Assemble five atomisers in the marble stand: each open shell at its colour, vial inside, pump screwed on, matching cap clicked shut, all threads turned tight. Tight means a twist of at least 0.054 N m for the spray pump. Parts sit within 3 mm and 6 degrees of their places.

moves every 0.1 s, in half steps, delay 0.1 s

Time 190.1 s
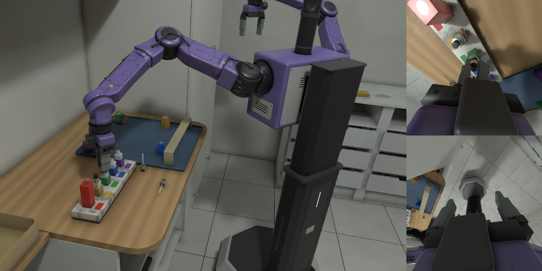C528 R560580657500600500584500554094e640549651 L428659478499600500450500587018e472570541

L500510500502650499500e500498494
L500510500502650499500e500498494
L500510500499650498500e501498496
L500510500500650500500e501496496
L500510500500650500500e501496496
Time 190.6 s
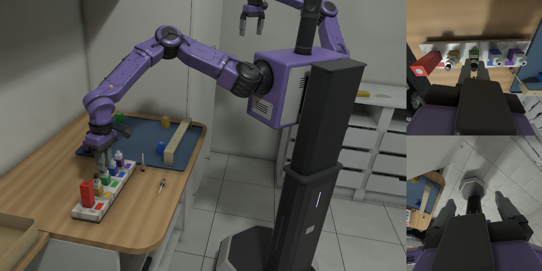C528 R560580657500600500584500554094e640550651 L428659478499600500557500582018e472569540

L500510500500650500500e500496494
L500510500500652500500e500496494
L500510500500652500500e500496494
L500510500500652500500e500496494
L500510500499644498510e500496494
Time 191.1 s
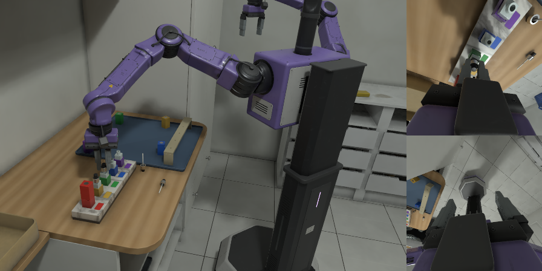C528 R560580657500600500584500554094e640550651 L428659478499600500600501494018e472568539

L500510500499604498508e500498494
L500510500500560500500e499500496
hold
hold
hold
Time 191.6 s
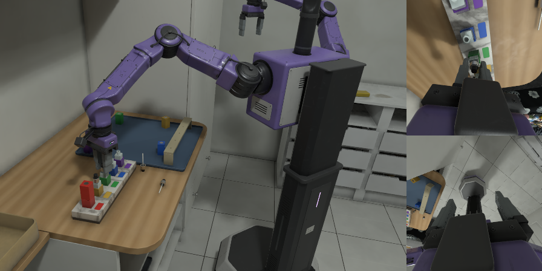C528 R559580657500600500584500554094e640550651 L428661478500600500581500442026e472567539

hold
hold
L498500501500454500500
L500500500500410500500
L500498500500370500500e497508505
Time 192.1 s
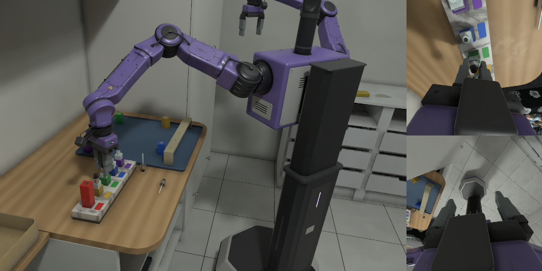C528 R560580657500600500584500554094e640550651 L428661478500600500583500444026e472567539

L500500500500356500500
L500500500500352500500e496512507
L500500500500350500500
L500500500502350499500e497510505
L500500500502350499500
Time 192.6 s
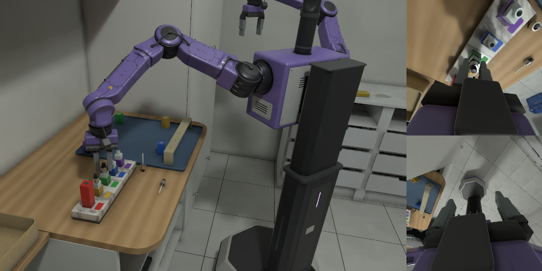C528 R560580657500600500584500554094e640549651 L427660478500600500594500534026e472569540

L502500499500352500500
L502500499500352500500e499506504
L500500500500352500500
L500500500500350500500e499506504
L500500500502350499500
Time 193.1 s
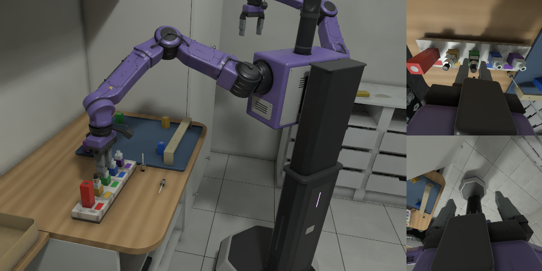C528 R560580657500600500584500554094e640550651 L428660478500600500510500599026e472570541

L500500500500350500500e497510503
L500500500500350500500
L500500500500350500500
L500500500500350500500e499504502
L502500499500352500500
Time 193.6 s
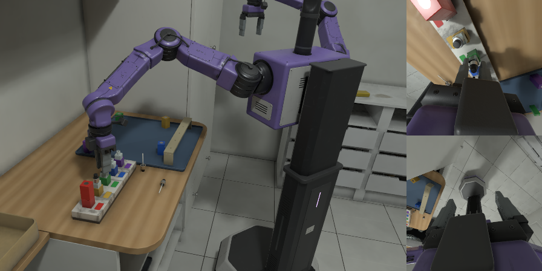C528 R560580657500600500584500554094e640550651 L427660478500600500427500568026e472571541

L502500499500352500500e499506504
L500500500500352500500
L500500500500350500500e499506502
L500498500500350500500
L500498500500350500500e499504504
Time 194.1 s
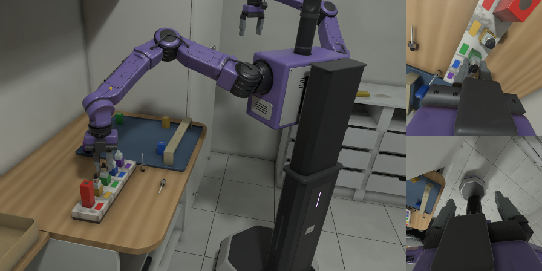C528 R560580657500600500584500554094e640549651 L428660478500600500407500464026e471571541

L500500500501350502500
L500500500500350500500e501502504
L500500500500350500500
L500500500500352500500e501502504
L500500500500358500500
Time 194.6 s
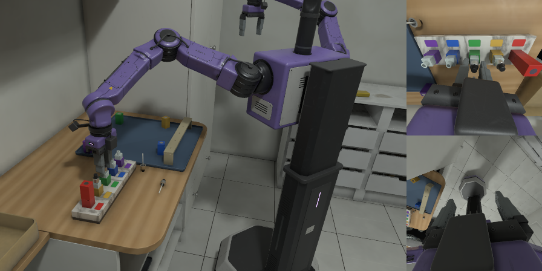C528 R560580657500600500584500554094e640550651 L427660478500600500473500404026e471572541

L502500499500396500500
hold
hold
L500500500500494500484
hold
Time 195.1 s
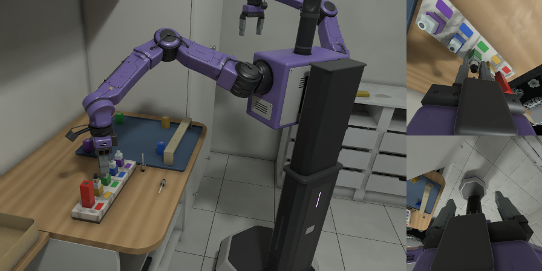C528 R560580657500600500584500554094e640550651 L428660478500600500538501407026e471571541

hold
hold
L500500500500508500500
L500500500500546500500e499506504
L500500500500590500500
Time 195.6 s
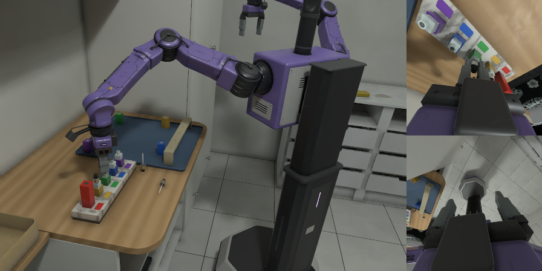C528 R560580657500600500584500554094e640550651 L428660478500600500533500406019e471571541

L500500500500626500500
L500500500500642500500e501500502
L500500500501648502500
L500500500501650502500e501500502
L500500500501650502500
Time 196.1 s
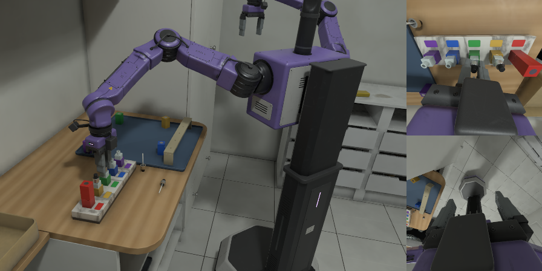C528 R560580657500600500584500554094e640550651 L428661478500600500454500411019e471572541

L500500500500650500500e500500500
L500500500500650500500
L499500502500650500500e500500500
L501500502500648500500
L501500502500648500500e500500500
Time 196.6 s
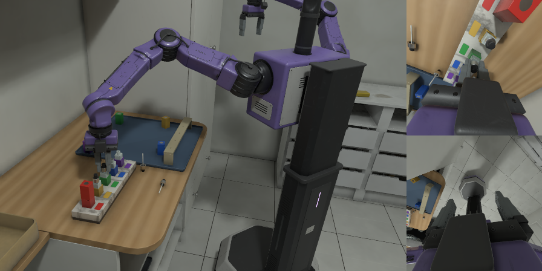C528 R560580657500600500584500554094e640549651 L428661478500600500400500493019e471571541

L500500500500648500500
L500500500500650500500e499500498
L500500500500650500500
L500500500500650500500e499500498
L500500500500650500500
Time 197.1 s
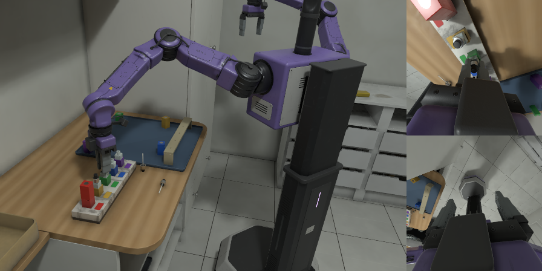C528 R560580657500600500584500554094e640550651 L428661478500600500451500587019e471571541

L500500500500650500500e499498498
L500500500500650500500
L500500500500648500500e499498498
L500500500500648500500
L500500500500648500500e501498498
